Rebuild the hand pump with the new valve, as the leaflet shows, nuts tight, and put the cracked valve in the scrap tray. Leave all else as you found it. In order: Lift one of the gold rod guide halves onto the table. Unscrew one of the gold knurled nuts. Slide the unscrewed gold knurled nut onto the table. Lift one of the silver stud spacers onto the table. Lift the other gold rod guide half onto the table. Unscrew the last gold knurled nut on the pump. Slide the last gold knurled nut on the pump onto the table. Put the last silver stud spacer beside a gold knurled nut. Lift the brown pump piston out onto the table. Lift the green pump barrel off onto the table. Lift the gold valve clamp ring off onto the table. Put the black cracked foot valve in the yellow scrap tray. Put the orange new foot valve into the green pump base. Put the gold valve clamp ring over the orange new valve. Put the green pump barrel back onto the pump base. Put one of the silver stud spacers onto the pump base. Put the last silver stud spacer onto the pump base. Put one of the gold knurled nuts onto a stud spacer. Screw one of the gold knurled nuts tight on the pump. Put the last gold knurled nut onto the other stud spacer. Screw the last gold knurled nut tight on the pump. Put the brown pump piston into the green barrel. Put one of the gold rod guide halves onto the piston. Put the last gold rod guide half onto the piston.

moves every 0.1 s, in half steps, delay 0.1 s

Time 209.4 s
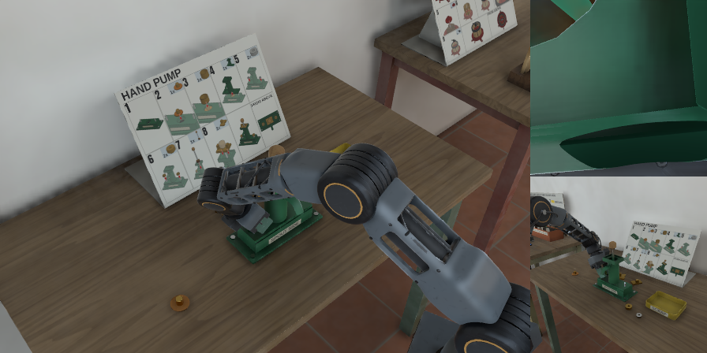C544 R492737461541584535565500424034e531652402

R463500475
R480500498
R511500526
R539500537
R537500527
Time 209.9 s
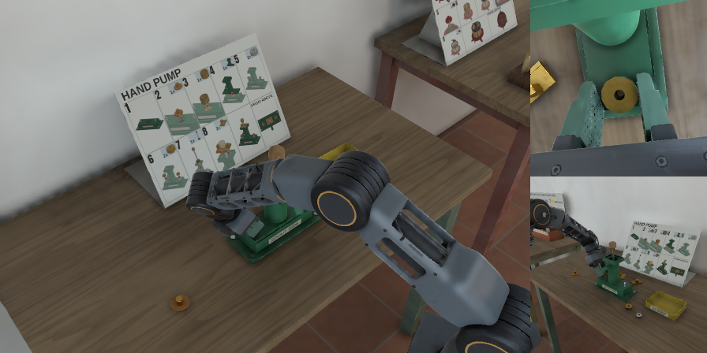C544 R491737461542584535565500424033e530653402

R519500500
R488500472
R463500462
R463500475
R480500498
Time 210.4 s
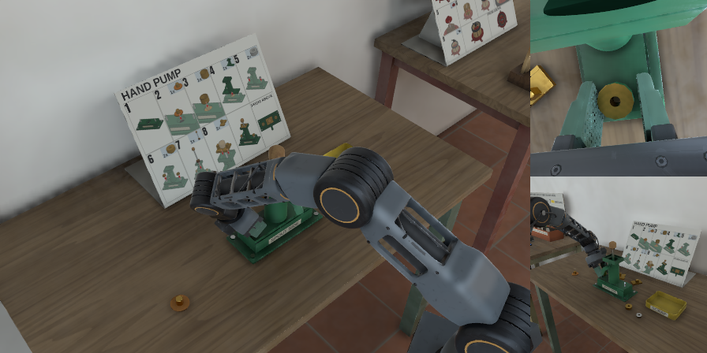C544 R487737458542584536565500424033e529653400

R512500528
R539500537
R537500525
R520500502
R488500472
